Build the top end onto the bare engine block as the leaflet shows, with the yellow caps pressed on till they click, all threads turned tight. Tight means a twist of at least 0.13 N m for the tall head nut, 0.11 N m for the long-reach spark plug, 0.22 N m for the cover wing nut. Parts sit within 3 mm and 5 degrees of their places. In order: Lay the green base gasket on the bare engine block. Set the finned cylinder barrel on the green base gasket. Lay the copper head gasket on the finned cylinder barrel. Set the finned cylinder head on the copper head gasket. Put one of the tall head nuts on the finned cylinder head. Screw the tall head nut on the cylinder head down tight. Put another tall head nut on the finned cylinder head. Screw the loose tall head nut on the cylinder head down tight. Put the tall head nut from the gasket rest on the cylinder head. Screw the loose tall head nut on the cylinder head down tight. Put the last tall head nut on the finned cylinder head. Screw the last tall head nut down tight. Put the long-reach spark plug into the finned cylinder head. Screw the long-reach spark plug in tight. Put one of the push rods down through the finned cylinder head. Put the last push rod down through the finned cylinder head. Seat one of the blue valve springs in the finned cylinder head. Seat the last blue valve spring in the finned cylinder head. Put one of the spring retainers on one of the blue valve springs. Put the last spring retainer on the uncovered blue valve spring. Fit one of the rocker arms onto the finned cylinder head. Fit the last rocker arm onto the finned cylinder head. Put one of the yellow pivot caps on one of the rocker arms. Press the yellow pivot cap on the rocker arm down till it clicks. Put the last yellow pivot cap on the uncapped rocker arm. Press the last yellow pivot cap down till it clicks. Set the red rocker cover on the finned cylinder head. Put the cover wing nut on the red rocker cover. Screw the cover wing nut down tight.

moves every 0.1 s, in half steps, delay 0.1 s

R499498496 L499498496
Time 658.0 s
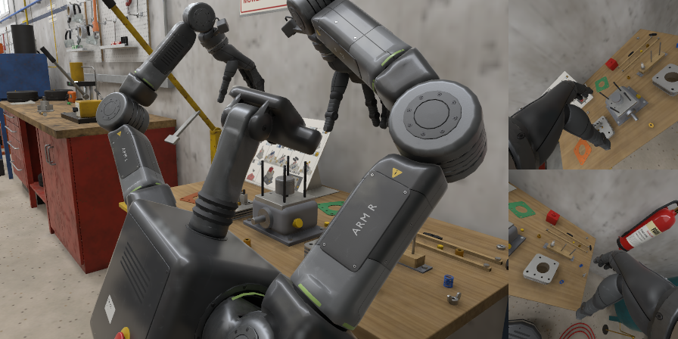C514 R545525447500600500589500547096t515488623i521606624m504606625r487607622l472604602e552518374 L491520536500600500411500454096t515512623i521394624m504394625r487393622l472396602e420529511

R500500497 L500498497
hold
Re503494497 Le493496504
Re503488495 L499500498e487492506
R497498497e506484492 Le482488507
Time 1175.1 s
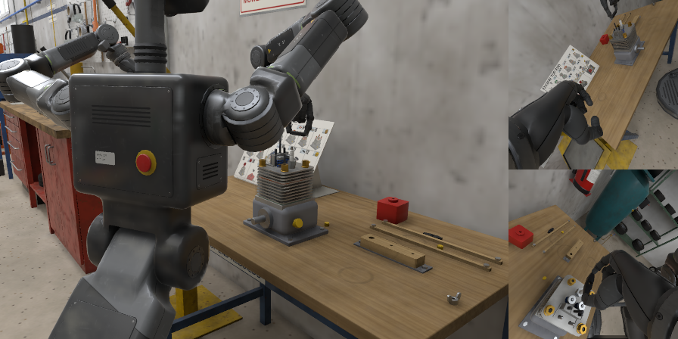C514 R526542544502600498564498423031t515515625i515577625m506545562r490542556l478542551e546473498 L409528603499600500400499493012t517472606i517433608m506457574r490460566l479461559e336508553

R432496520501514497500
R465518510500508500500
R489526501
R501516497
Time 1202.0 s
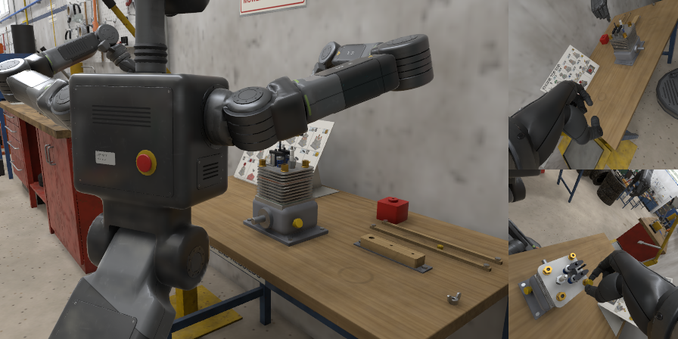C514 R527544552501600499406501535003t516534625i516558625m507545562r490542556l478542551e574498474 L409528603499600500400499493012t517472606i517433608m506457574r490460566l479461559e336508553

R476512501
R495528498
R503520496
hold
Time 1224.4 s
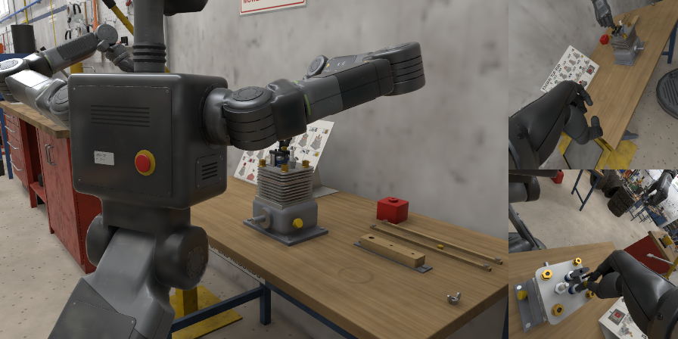C514 R521554553500600501403499524000t515541624i517551626m506545564r490542557l478541552e574502479 L409528602500600500400500493012t517472606i517433608m506457574r490460566l479461559e336508553

R505540497
hold
R505542497
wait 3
R504524498
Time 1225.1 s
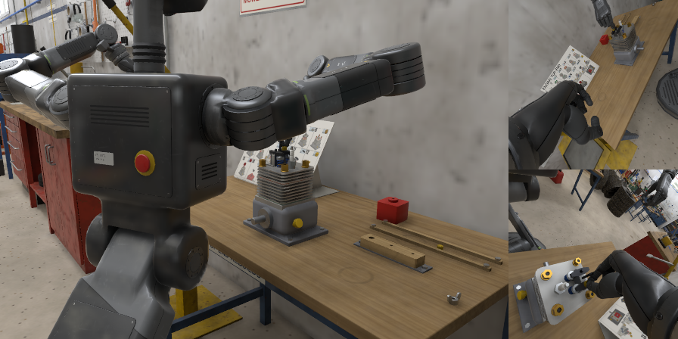C514 R521554553499600502403499524000t515542624i517552626m506545563r490543556l478542551e574502479 L409528602500600500400500493012t517472606i517433608m506457574r490460566l479461559e336508553

R503508496
R503496496t501506498i501493498m500500502r500499502l500499501
R503488496t501496499i500504499m500497504r500499504l501498505
R503486496t501489500i499511500m500501508r500499506l501497506
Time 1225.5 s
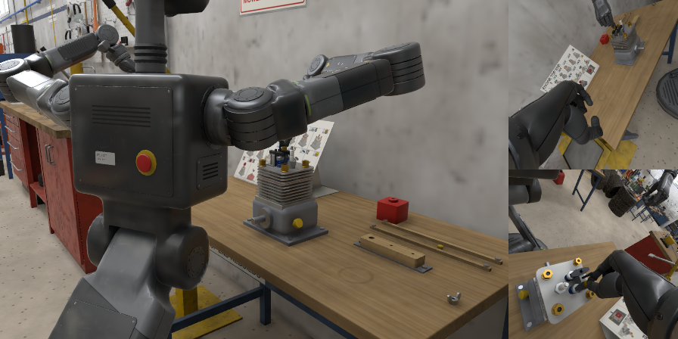C514 R521553553500600500403500524000t514542624i516552626m506544564r490542557l478542551e574502479 L409528603500600500400500493012t517472606i517433608m506457574r490460566l479461559e336509553

R500492496t501489500i499512499m500500509r500499505l501498506
R501510497t500492501r500500502l500499504
R501522497t500503500i500497500r500499504l500500503
R502520499i500498500
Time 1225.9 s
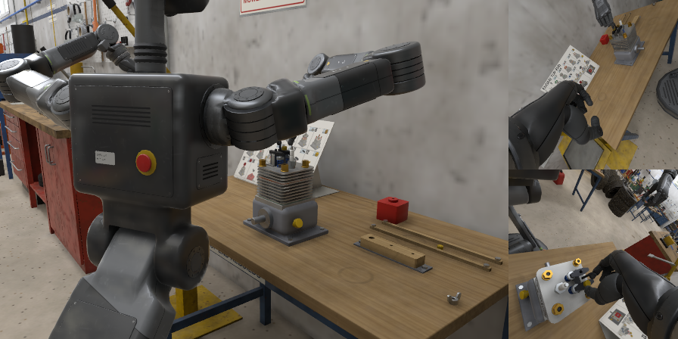C514 R521553553500600500403500524008t515531624i516563625m506544574r490541563l478539558e574502479 L409528603500600500400500493012t517472606i517433608m506457574r490460566l479461559e336508553

Rt500506500i500497500
Rt500501500
Rt500505499i501494499m500500499r500500499l501500499
R501500497t500509497i501490497m500500497r500500497l501500497
Rt501511496i502488496
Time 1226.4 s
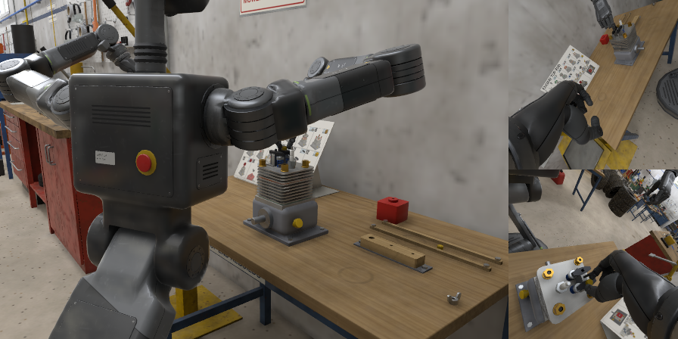C514 R521555553500600500403500524002t515535625i516560625m506544573r490540565l479539559e574503479 L409528603500600500400500493012t517472606i517433608m506457574r490460566l479461559e336508553

Rm500500497r500500497l501500497
Rt501511497m500500497r500500497l501500497
Rt501511497m500500497
Rm500500497r500500497l500500498
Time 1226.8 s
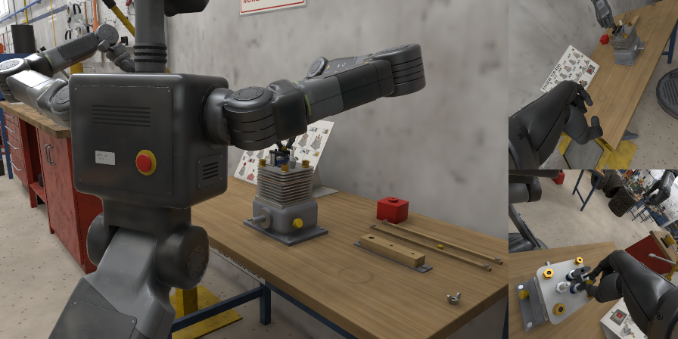C514 R521555553500600500403500524001t515536624i516559625m506544570r490540561l479539555e574503479 L409528603500600500400500493012t517472606i517433608m506457574r490460566l479461559e336508553

Rm500500497r500501497l500500498
R501500497
R501498497m500500497r500501498l500501498
Rt501506498i501494498r499501499l500501499
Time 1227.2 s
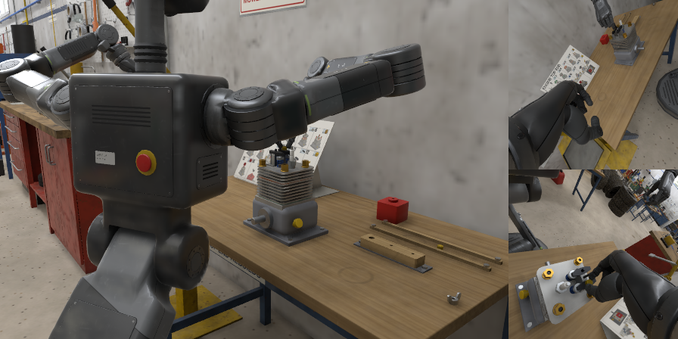C514 R521555553500600500403500524001t515536624i516559625m506544566r490541558l479539553e574503479 L409528603500600500400500493012t517472606i517433608m506457574r490460566l479461559e336508553

R502498499
Rm500500501r500501501l500501501
Ri500495499m500500502
Rr500500502l500500501
hold
Rl500500501
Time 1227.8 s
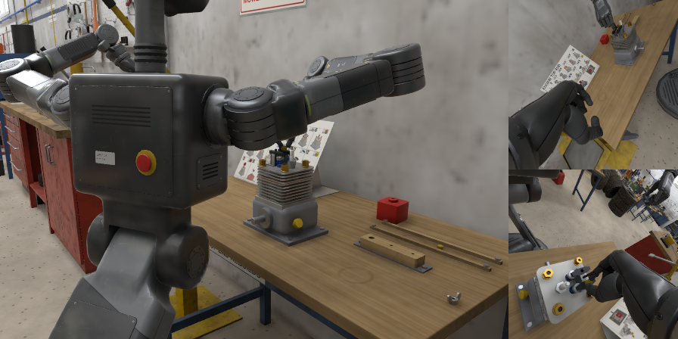C514 R521554553500600500403500524000t516537624i516558625m507544566r490541559l478540553e574503479 L409528603500600500400500493012t517472606i517433608m506457574r490460566l479461559e336508553

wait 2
Rt500502499i500497499
Rt500501500i500500501
Rt500499500i500501500
Rt500498500i500501500
Rt500498500i500502499
Rt500497500i499503500
Rt500497500
Rt500498500
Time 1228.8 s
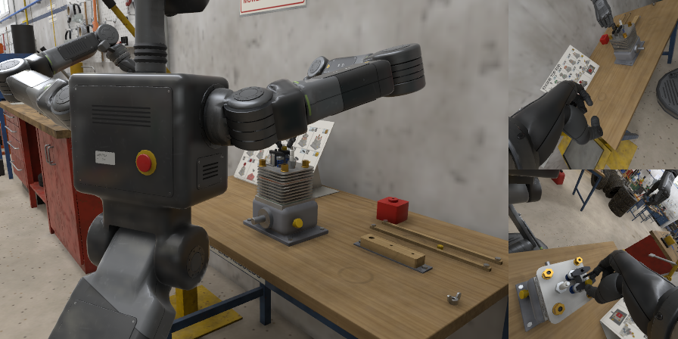C514 R521554553500600500403500524005t515534624i515562625m507544567r490541560l478541554e574503479 L409528603500600500400500493012t517472606i517433608m506457574r490460566l479461559e336508553

Rt500498500m500500501r500500501l500499501
Rm500499503r500500502l501499503
Rt500498501i500501500m500499504l501498503
Rm500499504r500500502l501499504
Rm500499503r500500502l500500502
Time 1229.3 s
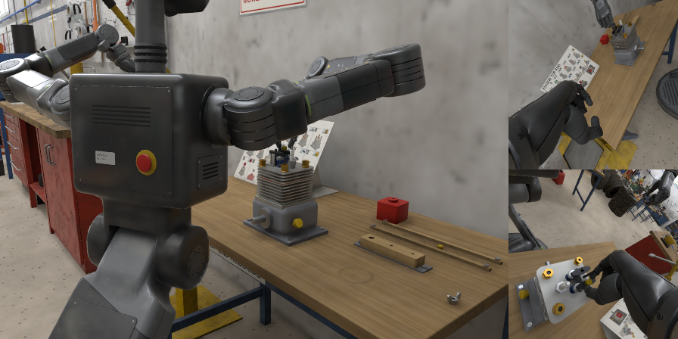C514 R521554553500600500403500524008t515531624i515563625m507543570r490541562l479539557e574503479 L409528603500600500400500493012t517472606i517433608m506457574r490460566l479461559e336508553

R501496497m500500502r500500502l500500502
R501484497m500500502r500500502
R501470497r500500502
R501458497m499501502
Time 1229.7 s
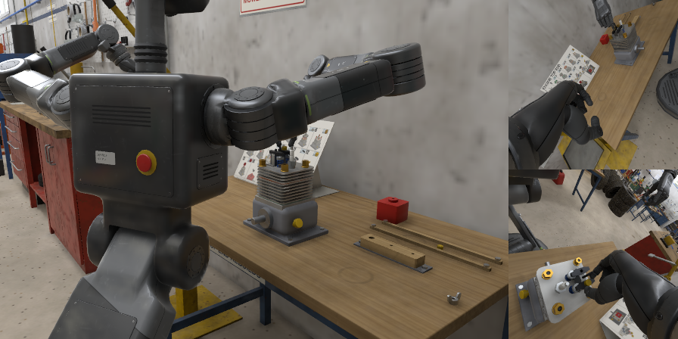C514 R521553553500600500403500524008t515530625i515564625m507543573r490541564l478539559e574502479 L409528603500600500400500493012t517472606i517433608m506457574r490460566l479461559e336508553

R500452496r500499501
R501456497r500499501
R501466497
R501482497e496488500
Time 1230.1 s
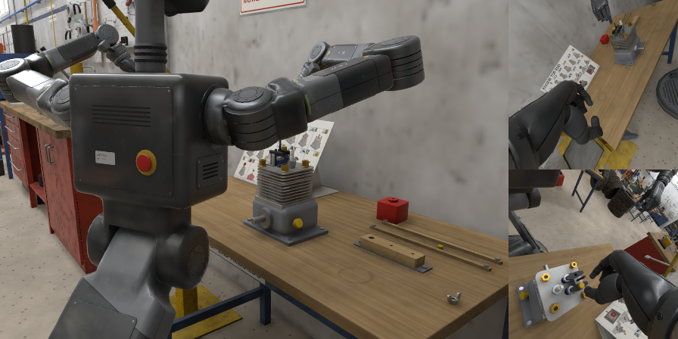C514 R521544553500600500403500524009t515530625i515564625m506543574r490540566l478539559e573499479 L409528603500600500400500493012t517472606i517433608m506457574r490460566l479461559e336508553

Re497492499
hold
hold
hold
hold
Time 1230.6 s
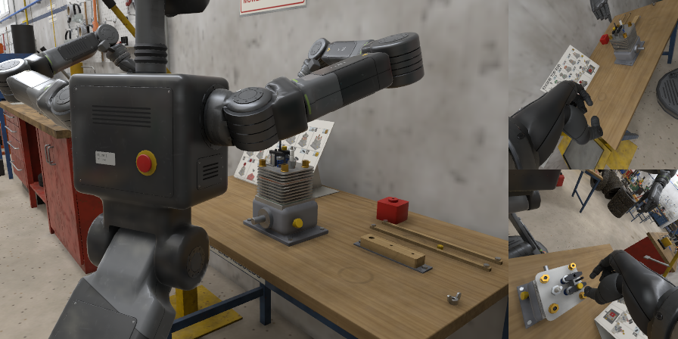C514 R521543553500600500403500524009t515530625i515564625m506544574r490540566l479539559e573498478 L409528603500600500400500493012t517472606i517433608m506457574r490460566l479461559e336509553

hold
R505498496
R520498490
R547500482501498502500e518534478
R578504469504496503500e528558462
R603508456e532570447
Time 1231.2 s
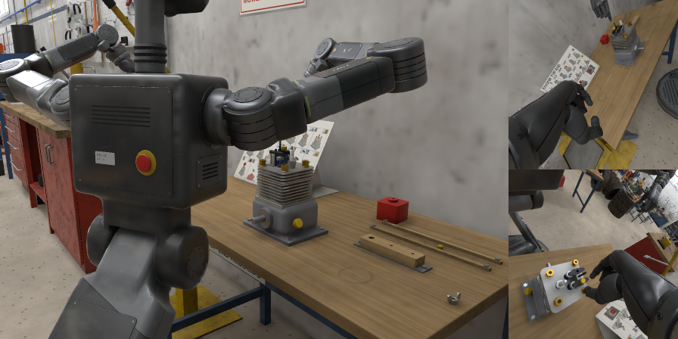C514 R527543550499600500403499523009t515530625i515564625m506544574r490540566l479539559e574500476 L409528603500600500400500493012t517472606i517433608m506457574r490460566l479461559e336509553

R612510446500502500500e526566443 Le500500500
R597510448496504497500e518552449
R563510460e509530464
R527504482e504514485
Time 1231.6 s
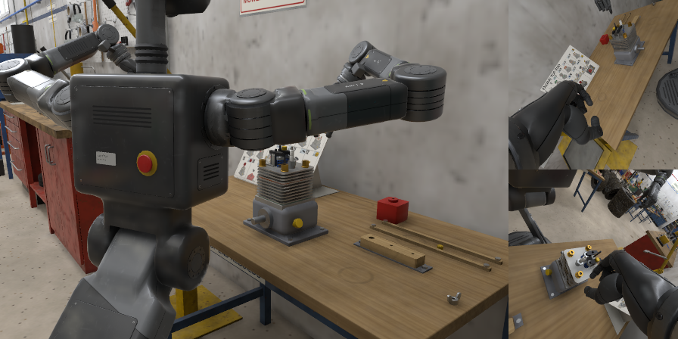C514 R547545541499600500403499524009t515530625i515564625m506544574r490540566l479539559e580513465 L409528602499600500400499493012t517472606i517433608m506457574r490460566l479461559e336509553

R505498496
hold
hold
hold
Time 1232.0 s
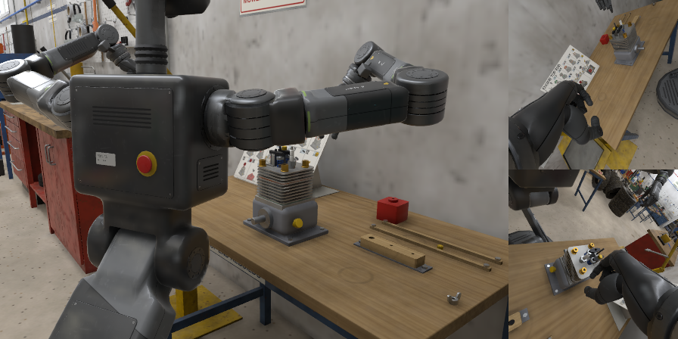C514 R549546540500600500403500524009t515530625i515564625m506544574r490540566l479539559e580515463 L409528603500600500400500493012t517472606i517433608m506457574r490460566l479461559e336509553

hold
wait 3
R525516488500476500500t500498500i500502500
R550536475502450499500t500496500i500504500
R565548468500436500500
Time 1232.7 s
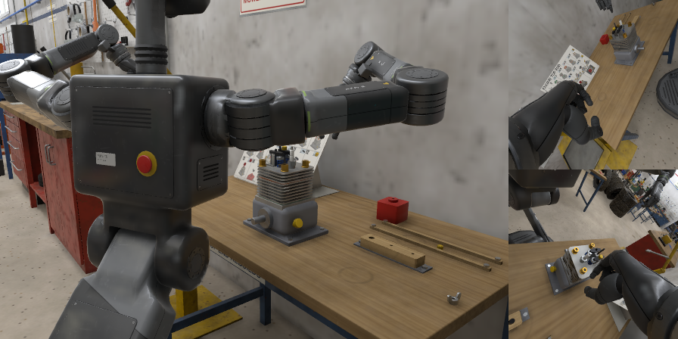C514 R551547539500600500402500519009t515530625i515564625m506544574r490540566l479539559e580515464 L409528603500600500400500493012t517472606i517433608m506457574r490460566l479461559e336509553

R565548469500436500500
R563546469500436500500
R561546470499436498500
R561546470499436498500e494494525
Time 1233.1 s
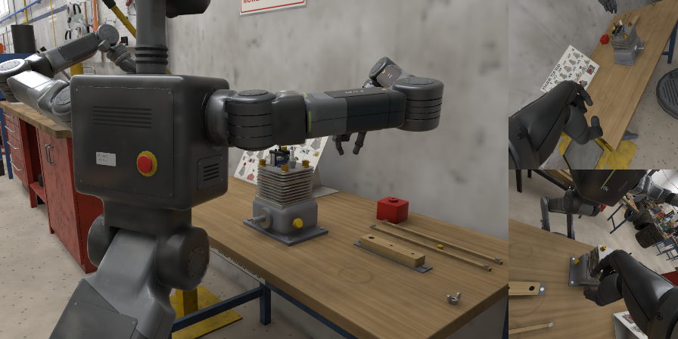C514 R564557533499600501403500474014t515526625i516567625m506544574r490540566l479539559e580519468 L409528603499600500400499493012t517472606i517433608m506457574r490460566l479461559e336509553

R563546469499436498500e494476519
R563544469500436500500e492462515
R562546468500436500500e493464517
R563546469502434499500e495478512
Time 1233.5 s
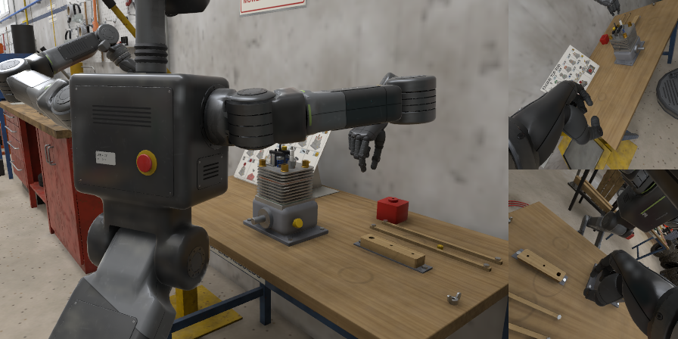C514 R576566527499600500424500435014t515526625i516567625m506544574r490540566l479539559e579516472 L409528603499600500400499493012t517472606i517433608m506457574r490460566l479461559e336508553

R563546469501434497500e496484511
R563546469499436498500e497490508
R563544469500436500500
R561546470500436500500
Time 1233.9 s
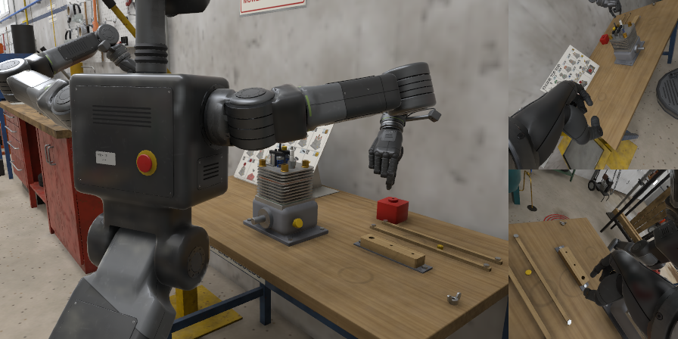C514 R589576521500600500460500408014t515526625i516567625m506544574r490540566l479539559e577512474 L409528603499600500400499493012t517472606i517433608m506457574r490460566l479461559e336509553

R561546470502436499500
R561548470502436499500
R563546469500436500500
R561546470500436500500
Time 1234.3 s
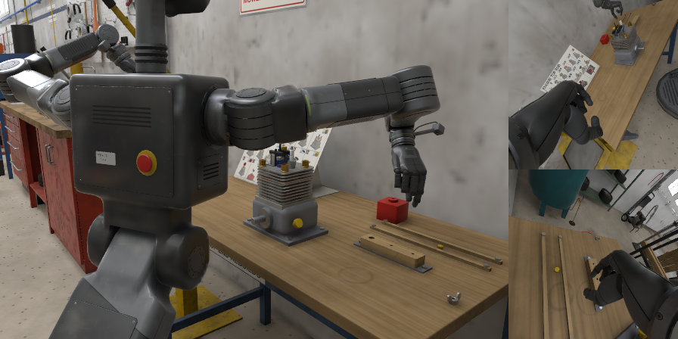C514 R602586515499600500504500400014t515526625i516567625m506544574r490540566l479539559e579515471 L409528603500600500400500493012t517472606i517433608m506457574r490460566l479461559e336509553

R561548470500436500500
R556550473502442499500
R547552477502450499500
R530550483502468499500e505528478
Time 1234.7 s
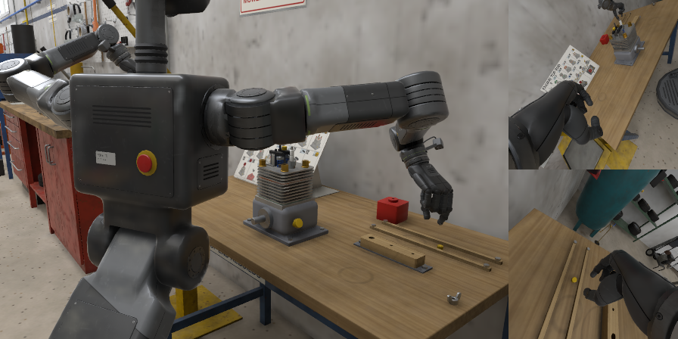C514 R615596509499600499546500411014t515526625i516567625m506544574r490540566l479539559e580517464 L409528603500600500400500493012t517472606i517433608m506457574r490460566l479461559e336509553

R513542494502486499500e502530490
R504526498
hold
hold
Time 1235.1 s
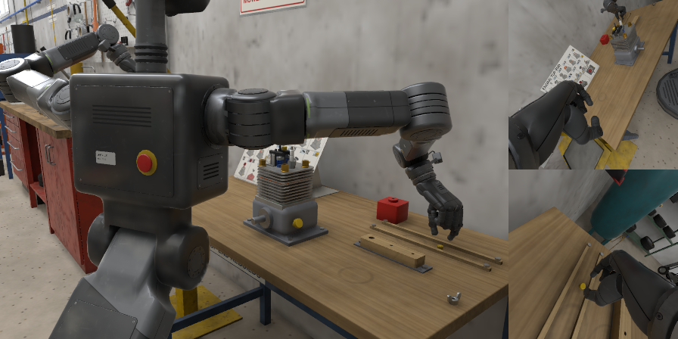C514 R619605507499600500559500419014t515526625i516567625m506544574r490540566l479539559e581522461 L409528602499600500400499493012t517472606i517433608m506457574r490460566l479461559e336508553

R497496499500500500500
hold
R499498498
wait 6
R497498499
hold
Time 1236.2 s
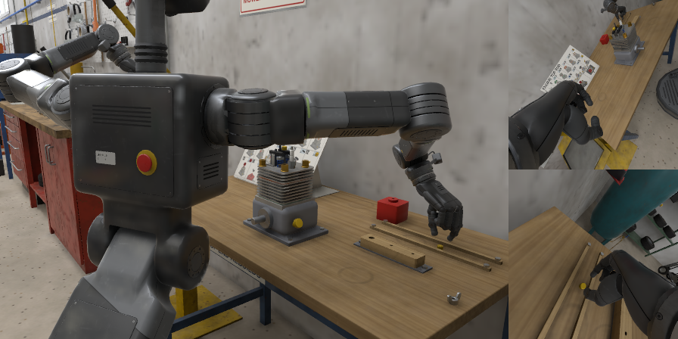C514 R619605507499600500559500419014t515526625i516567625m506544574r490540566l479539559e581522461 L409528603499600500400499493012t517472606i517433608m506457574r490460566l479461559e336508553

hold
hold
R499516503
R496532506499498498500
R496538506
